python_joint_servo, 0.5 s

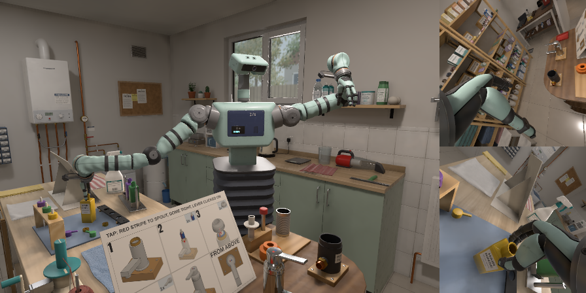R joints 25 43 76 45 -13 -113 125, 138 -773 134, 0 0 -100, -95 -30 0, 38, tips 13 14 104, 18 65 105, 3 64 106. L joints -7 104 50 118 137 -108 72, 319 365 561, 0 0 -100, -100 0 0, 81, tips 13 10 103, 18 -89 104, 3 -90 105. Torso joints 454. Base. Camera 1360 -246 571, -98 9 -17, 9 100 -1
right.servo_j([0.436, 0.758, 1.321, 0.781, -0.235, -1.968, 2.180])
right.gripper.move(0.038)
right.move_thumb(0.013, 0.014, 0.104)
right.move_index(0.018, 0.065, 0.105)
right.move_middle(0.003, 0.064, 0.106)
left.servo_j([-0.123, 1.813, 0.877, 2.066, 2.395, -1.893, 1.252])
left.gripper.move(0.081)
left.move_thumb(0.013, 0.010, 0.103)
left.move_index(0.018, -0.089, 0.104)
left.move_middle(0.003, -0.090, 0.105)
torso.move(0.454)
base.move(0.000, 0.000, 0.000)

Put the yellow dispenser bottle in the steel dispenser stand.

right.servo_j([0.437, 0.758, 1.320, 0.779, -0.236, -1.967, 2.181])
right.gripper.move(0.003)
right.move_thumb(0.013, 0.025, 0.104)
right.move_index(0.018, 0.053, 0.105)
right.move_middle(0.003, 0.051, 0.105)
